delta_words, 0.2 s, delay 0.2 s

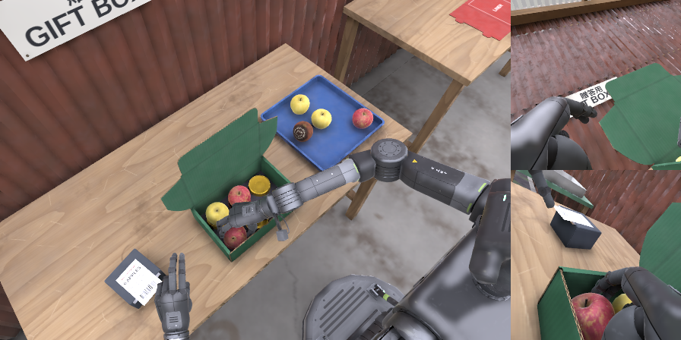R -84 1000 368, -27 95 -12, -96 -28 -4, 65, tips 15 7 124, 24 88 125, 6 86 125, -10 40 59, -21 40 53. L -209 885 221, -10 37 92, 4 93 -37, 96, tips 15 12 123, 24 -105 124, 6 -106 125, -10 -40 67, -21 -39 60. Camera 1855, -2 86 51, 100 2 0

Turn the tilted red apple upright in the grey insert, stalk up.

R up 9 away 2 tipnear 6 ccw 1 tipleft 1 close 15t501513499i499494500m500493499r499502497l500501499 L right 0t500500500i499500500r500500500l500500500
